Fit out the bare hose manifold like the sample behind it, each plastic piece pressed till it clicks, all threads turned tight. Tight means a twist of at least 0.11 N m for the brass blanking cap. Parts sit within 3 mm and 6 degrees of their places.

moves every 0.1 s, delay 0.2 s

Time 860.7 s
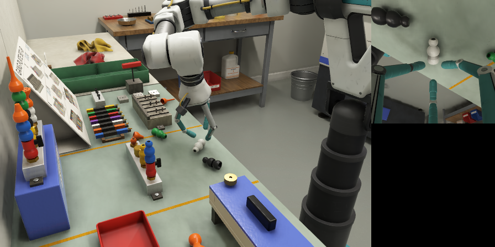C528 R512619453515594531442482579036t500476699i521512699m479512700e497542518

R501507499i496498500m505497500
Rt500505500i496498500m504498500
Rt500502499i497498499m504498499
Rt500502499i497498499
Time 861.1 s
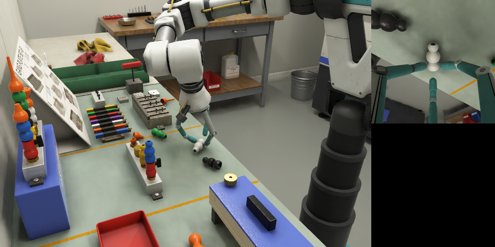C528 R512622453515594531442483579027t500480699i518511699m483510700e497543518

Rt500502499i496497499m503498499
Rt500503500
Ri498497500
R499500498
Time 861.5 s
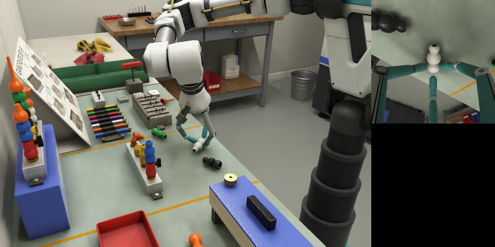C528 R512622453514594531442483579023t500481699i516511699m487508699e497543518

R495499496
R490499492i498495499
R486499489e497496493
R486499488
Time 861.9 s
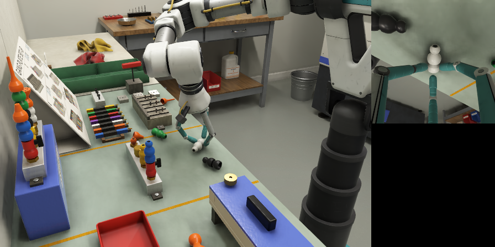C528 R511622453515594531442483579022t500482699i516511700m487507699e497543517

R488499491499500501500
R494500496496500502500
R499502502492500504500
R504502507490500505500
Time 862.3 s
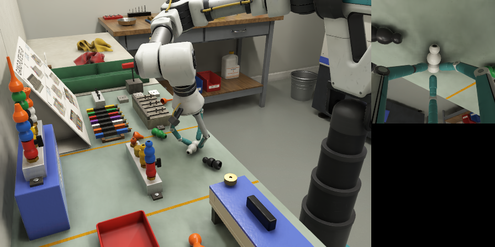C528 R506622449514594531442483580022t500482699i516510700m487507699e496542515

R506502510488500505500
R506503512488500506500
R506503512488500506500
R507504512488500506500
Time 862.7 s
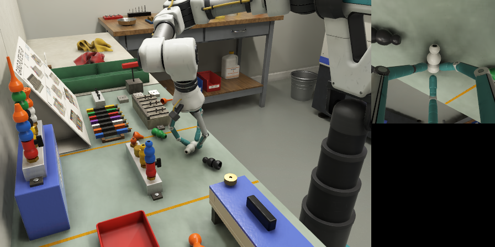C528 R506623450510597521443488581022t500482699i516510699m487507699e499541525

R507505512488500505500
R506506512489500505500
R506506511490500505500
R505504508493500503500
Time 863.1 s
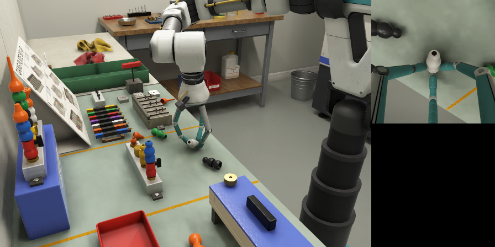C528 R508624453503600508443495582023t500481699i516511699m487507699e504539536

R505502506t500503499i499497499
Rt500501500i499499500
Rt500499500i499501500
Rt500498500i499502500m499501500
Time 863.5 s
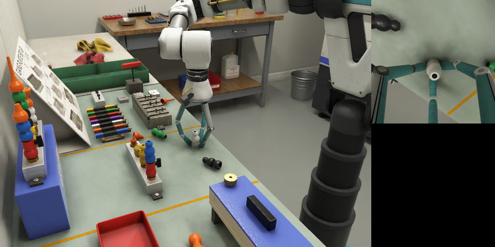C528 R508625455500600500443500582024t500481699i518510700m487507699e508538542

R502500501500500500500t500498500i500502500m498501500
Rt500498500i502502500m497502500
Rt500496500i504503500m496502500
Rt500495500i504504500
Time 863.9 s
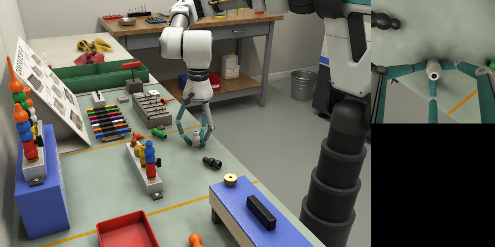C528 R509626455500600500443500582026t500479700i518511699m486508699e508538543

Rm498501500
Rt500497500i503503501
R501499499t500498500
R500497498
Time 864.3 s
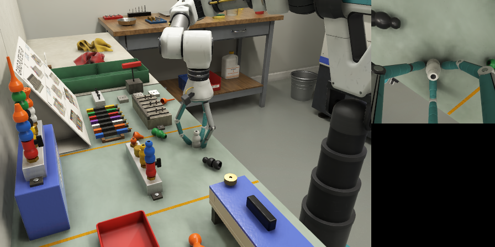C528 R509626456500600500443500582035t500474699i521514699m483510699e508538543

R500494496t500501500
R499492494t500502500
R498491492i499498500m497502500
Rt500501500i498497499
hold
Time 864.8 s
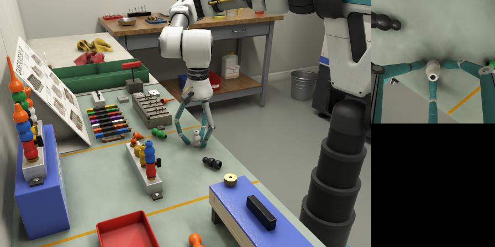C528 R508624455500600500443500582036t500475699i523515700m483510699e508538542

R501497498m499501501
hold
hold
hold
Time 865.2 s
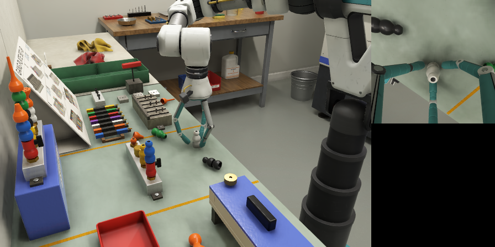C528 R508623453500600500443500582036t500475699i521513699m479512699e507538541

R501499499
R501499498t500502500i499499500m502498500
Rt500508500i494496500m507496500
Rt500512500i491494500m511494500
Rt500512500i490494500m510494500
Rt500505500i492495500m505497500
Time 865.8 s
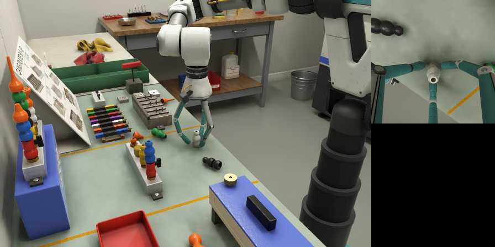C528 R508623453500600500443500582027t500480699i518511699m483509700e507538540

Rt500504498i494497498m506496497
Rt500514494i482490492m519489491
Rt500524489i471483484m531482483
R501498500t500526489i467481483m534480482
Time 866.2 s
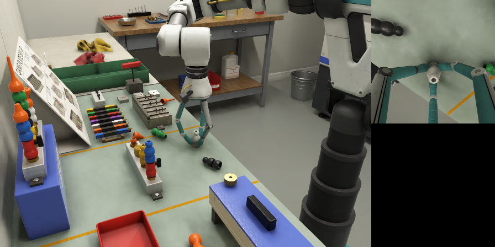C528 R508623453500600500443500582016t500486699i514508700m488507700e507538540

R499490499
R495480498
R481472494
R467468490
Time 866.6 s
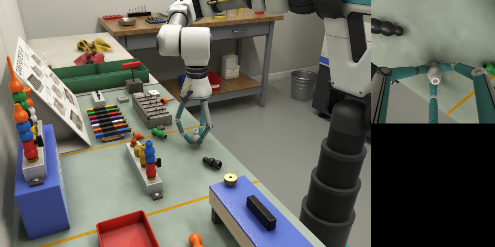C528 R507622453500600500443500582013t500488698i513507699m490507699e507537540

R453468486
R446471484
R443474483
R442477483e488493481
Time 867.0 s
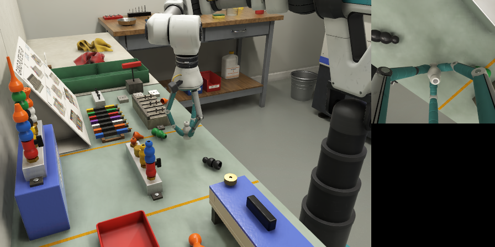C528 R497613450500600500443500582013t500488698i513507699m490507699e504535537

R441479483e487493477
R441482483e487493476
R446487485
R455494487
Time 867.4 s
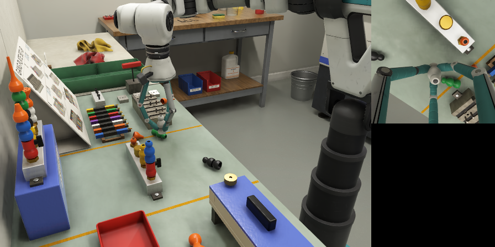C528 R478606445501600500443500582013t500488698i513507699m490507699e500533530

R469501491
R482506495
R492505497t500523491i467482483m532480483
hold
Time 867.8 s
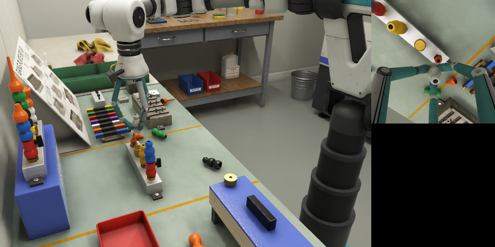C528 R464605442501600500443500582013t500488698i513507699m490507699e497533524

hold
hold
hold
R502506499502500502500
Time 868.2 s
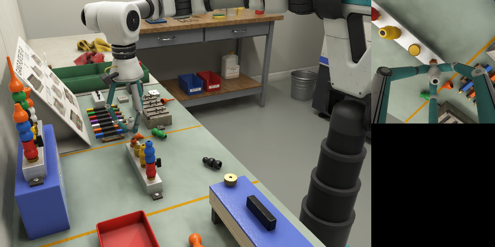C528 R463606441500600500443500582013t500488698i512508699m489507699e497533523

R503513498504500504500
R504516497
R503515497
R502513498
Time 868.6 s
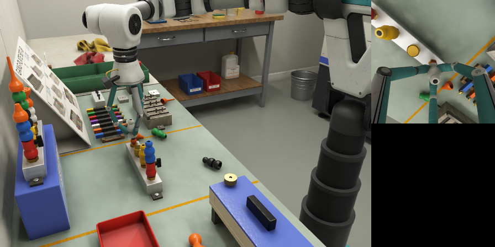C528 R463609441498600503443496582013t500488698i512508699m489507699e497534522

R502512500
R501512499
R501511499
R501514499
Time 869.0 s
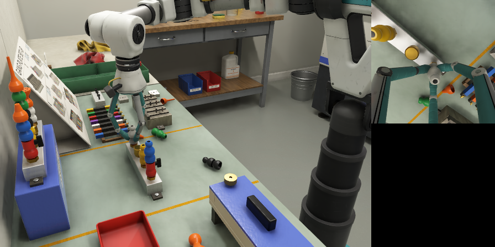C528 R463613441497600504443495582013t500489698i512508699m489507699e497535521

R501515500t500524490i469481484
R501515500
hold
hold
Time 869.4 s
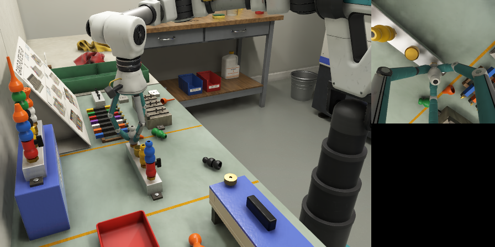C528 R463613441496600504443495582013t500489697i512509698m489508698e496536521

R501508500
R501502500
R501499500
R501496500
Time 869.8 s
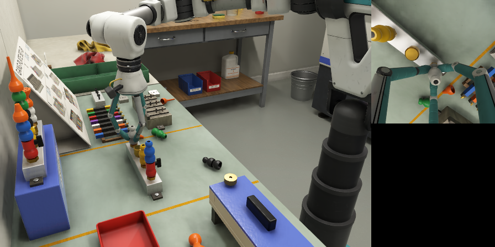C528 R463613441496600504443495582013t500490697i512509698m489508698e496536521

hold
hold
hold
Rt500518493i476485489m525485488
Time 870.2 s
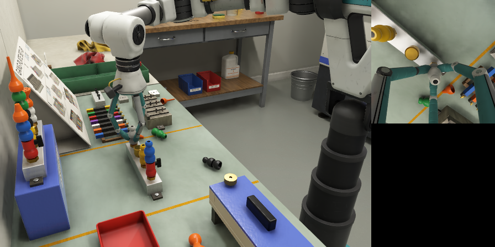C528 R463613441497600504443495582013t500489697i512508698m489507698e496535521

Rt500506498i492495497m509495497
Rt500499500i501500500m499500500
Rt500499500i501501500m499501500
Rt500499500i501501500m499501500
Rt500499500i501501500m499501500
Rt500494500i505502500m495503500
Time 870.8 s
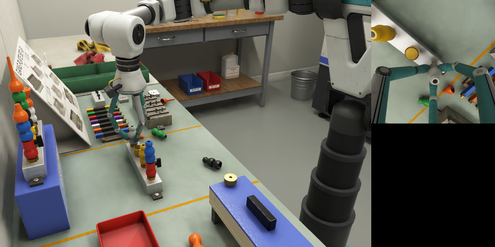C528 R463612441497600504443495582019t500486698i514510699m486509699e497535522

Rt500490501i507503500m492504500
Ri506502500
Rm497501500
R501497500
R502486500
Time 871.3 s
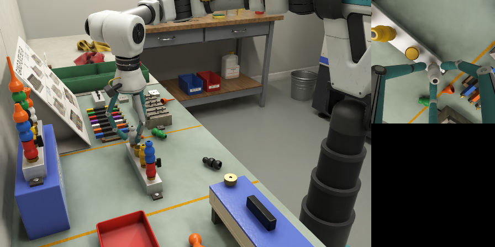C528 R463612441497600504443495582036t500477699i521512699m479512699e497535522

R502472499
R507455498499499498500
R515447496498497496500
R534458491495493493500
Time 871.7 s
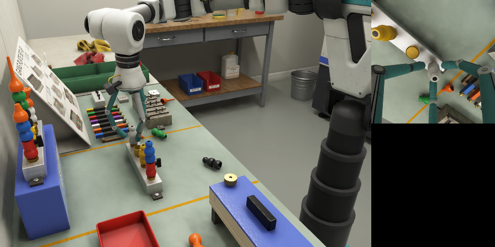C528 R463608441497600503443495582036t500476699i521512699m479512699e496533522

R553478486493491491500
R568497482492489490500
R574509480492489490500
R576515479492489490500e505514509
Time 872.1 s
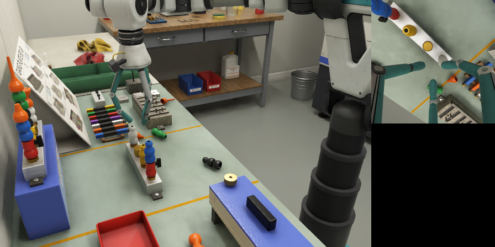C528 R474596438503600498438504578036t500476699i521512699m479512699e497532524

R576519479491489490500e505514507
R576522479491489490500
R574524480490490491500
R566524482491491492500
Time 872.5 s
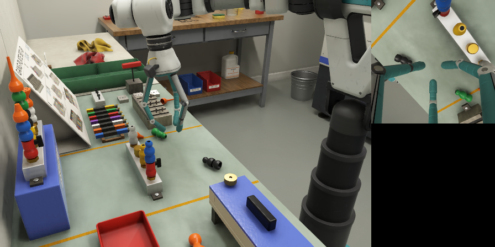C528 R497601430514599490430517569036t500476699i521512699m479512699e498536525

R555522485491492493500
R540520490493493494500
R527516493494494495500
R515511496
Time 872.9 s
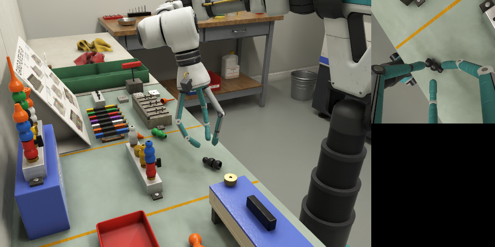C528 R517609424523596483425528560036t500476699i521512699m479512699e499542525

hold
R504502499
hold
hold
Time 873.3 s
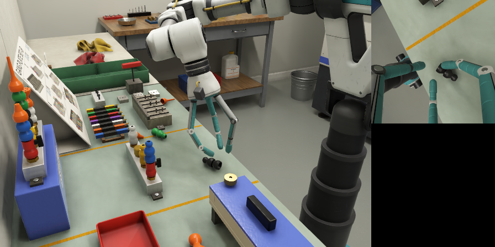C528 R522612423527594480424533556036t500476699i521512699m479512699e500544526

hold
hold
R501508500500501500500
R501516499
R501522499500502500500
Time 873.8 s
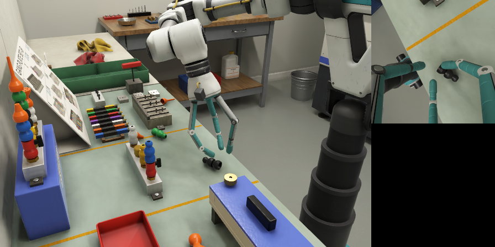C528 R522613423527594480424534556036t500476699i521512699m479512699e500544526

R501521499
R501519500
R502515500t500501500i499499500m502499500
R502510500t500503500i497498500m504498500
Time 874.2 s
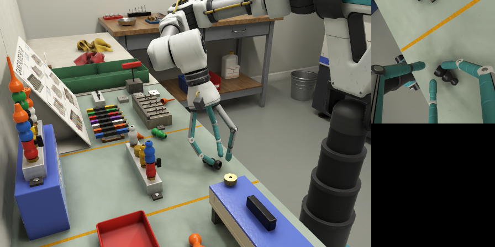C528 R522619423527594479425534557036t500476699i521512699m479512699e501547526

R502507500
Rt500503500i497498500m504498500
Rt500503500i497498500m503498500
R501500499t500499500i499500500m501499500
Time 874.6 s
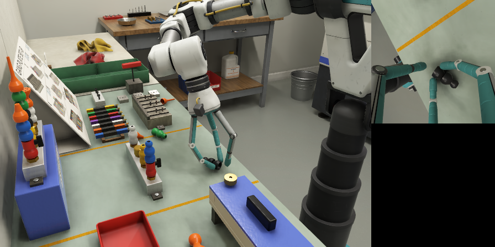C528 R522622423527594479425534557029t500479699i518510699m483510699e501548526

Rt500501500i497499499m502499499
Rt500499500
Rt500501500
R498499498
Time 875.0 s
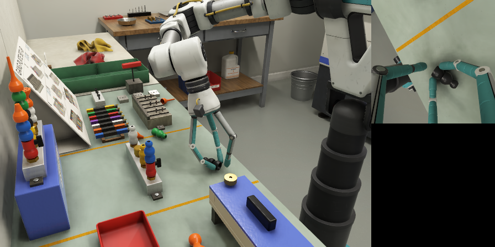C528 R522623423527594479425534557026t500480699i517509699m483509699e501548526

R494499497
R488499494
R484499492
R485499492
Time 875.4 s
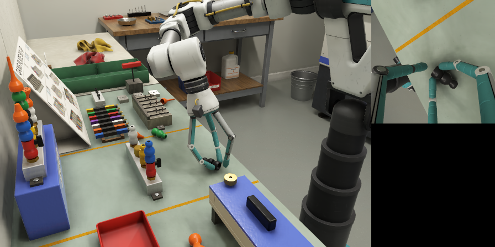C528 R520623422527594479425534557026t500481699i517509699m483508699e501548525

R487499493
R495500494502500503500
R501501494505500507500
R507502493507500509500
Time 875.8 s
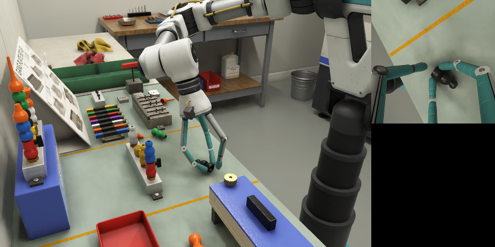C528 R516623420527594480425533557026t500481699i517509699m483508699e500548523

R510502492508500511500m503500500e490495476
R510502492508500511500
R511502492508500511500i498500500
R511502492508500511500
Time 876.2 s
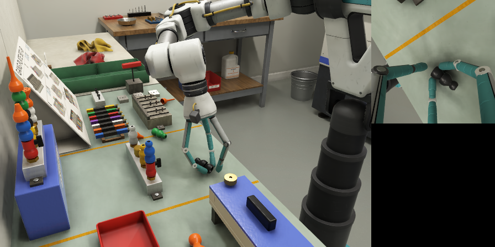C528 R517624418517598487422521559026t500481699i518509699m483508699e497547516

R511502492508500511500
R511503493508500511500
R510503493507500510500
R509502494
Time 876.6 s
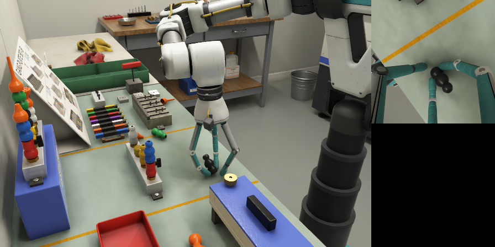C528 R519625417506600496421507560027t500481699i518510699m483508699e494547506

R507502495
Rt500499500i499500500m501501500
R503500499t500497500i501501500m498502500
Rt500495500i503502500m496503500
